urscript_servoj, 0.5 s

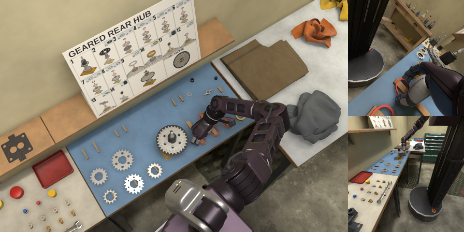R joints 26 65 -66 77 121 -53 -108, 334 -316 815, 0 2 -100, 0 100 2, 37, tips 13 14 105, 20 64 106, 5 64 105, -8 34 52, -17 33 47. Torso joints 784. Base. Camera 14 114 2256, 30 -26 -92, -67 -74 -1
servoj([0.4569, 1.1417, -1.1480, 1.3521, 2.1093, -0.9193, -1.8919])
rq_move(138)
set_thumb([0.013, 0.014, 0.105])
set_index([0.020, 0.064, 0.106])
set_middle([0.005, 0.064, 0.105])
set_ring([-0.008, 0.034, 0.052])
set_little([-0.017, 0.033, 0.047])
set_torso([0.784])
set_base([0.000, 0.000, 0.0000])

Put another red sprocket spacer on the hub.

servoj([0.4383, 1.2923, -1.1102, 1.5672, 2.1426, -0.8218, -1.7267])
rq_move(185)
set_thumb([0.013, 0.019, 0.105])
set_index([0.020, 0.062, 0.105])
set_middle([0.005, 0.061, 0.104])
set_ring([-0.008, 0.035, 0.051])
set_little([-0.017, 0.034, 0.046])
set_base([0.000, 0.000, -0.0001])
